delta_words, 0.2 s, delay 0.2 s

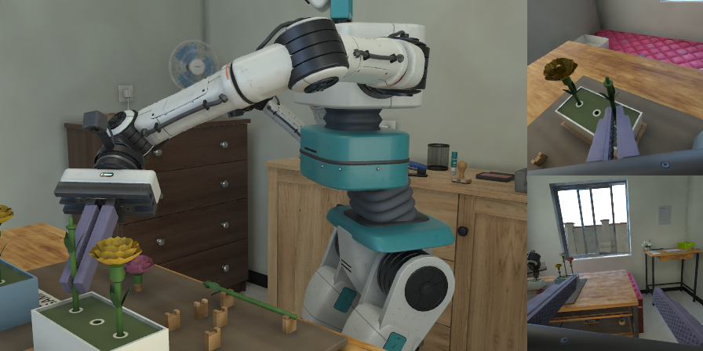R -187 66 1516, -69 7 -72, -69 23 69, 128. L -225 234 626, -9 60 -80, -99 0 11, 5. Camera 1139, 0 17 99, 100 0 0

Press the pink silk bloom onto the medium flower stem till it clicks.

R right 0 tipaway 0 L right 0 tipaway 0 open 15
